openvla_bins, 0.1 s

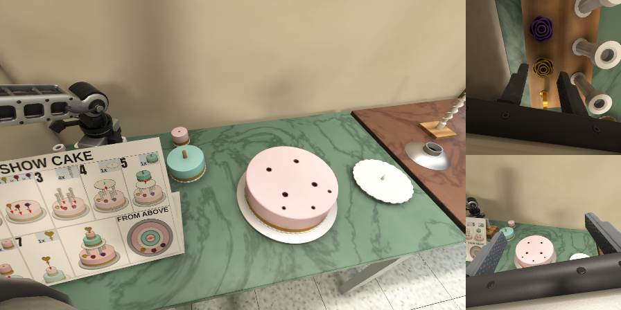R 360 -12 34, -36 -55 75, 89 -44 11, 110. L -352 20 624, -18 67 72, 8 -72 69, 42. Base. Head 18 46. Camera 573, 0 -69 -72

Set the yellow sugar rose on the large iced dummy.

128 128 128 128 128 128 255 128 134 133 128 128 128 96 128 128 128 128 128
